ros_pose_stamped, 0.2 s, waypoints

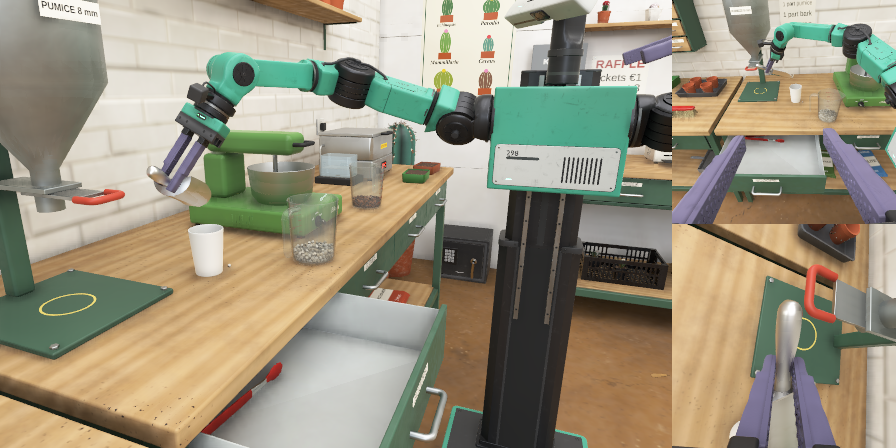R 519 -631 1092, 46 -38 -81, 4 -90 44, 16. L 382 79 1290, 7 -93 -35, -100 -8 3, 80. Camera 1154 -49 1246, -89 -37 -28, -38 92 0
right_pose: {position: {x: 0.5193, y: -0.6314, z: 1.0922}, orientation: {x: 0.948, y: 0.072, z: 0.224, w: 0.216}}
right_gripper: {position: 0.0156}
left_pose: {position: {x: 0.3824, y: 0.0787, z: 1.2897}, orientation: {x: 0.611, y: -0.551, z: 0.411, w: 0.393}}
left_gripper: {position: 0.0800}

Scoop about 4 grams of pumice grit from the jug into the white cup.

right_pose: {position: {x: 0.5191, y: -0.6312, z: 1.0927}, orientation: {x: 0.948, y: 0.072, z: 0.223, w: 0.216}}
right_gripper: {position: 0.0000}
left_pose: {position: {x: 0.3821, y: 0.0790, z: 1.2897}, orientation: {x: 0.610, y: -0.551, z: 0.412, w: 0.393}}
